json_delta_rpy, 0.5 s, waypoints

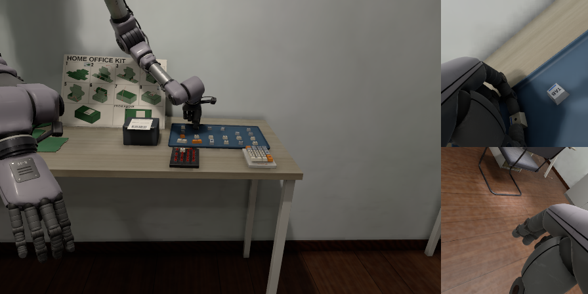R 611 -158 93, 0 0 -100, 100 0 0, 96, tips 15 -12 123, 26 105 124, 5 106 125, -16 106 122, -40 102 103. L 155 576 5, 0 0 -100, 74 -67 0, 4, tips 16 -32 109, 22 -58 109, 5 -44 71, -11 -40 63, -27 -38 57. Base. Camera 1139 -298 460, -64 67 -38, 70 71 6

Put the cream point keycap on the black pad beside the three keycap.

{"right": {"position": {"x": 0.0, "y": -0.1, "z": 0.0}}, "left": {"position": {"x": 34.0, "y": -42.1, "z": 41.5}, "rotation": {"roll": 0.1, "pitch": -0.1, "yaw": -16.2}, "grip": 0.01, "thumb": {"thumb_x": -0.1, "thumb_y": -2.1, "thumb_z": -1.1}, "index": {"index_x": 0.2, "index_y": 1.3, "index_z": -0.4}, "middle": {"middle_x": 0.0, "middle_y": 0.1, "middle_z": 0.1}, "ring": {"ring_x": 0.0, "ring_y": 0.0, "ring_z": -0.3}, "little": {"little_x": 0.2, "little_y": -0.2, "little_z": -0.2}}, "base": {"forward": 0.0, "left": 0.1, "turn_left": 0.0}}
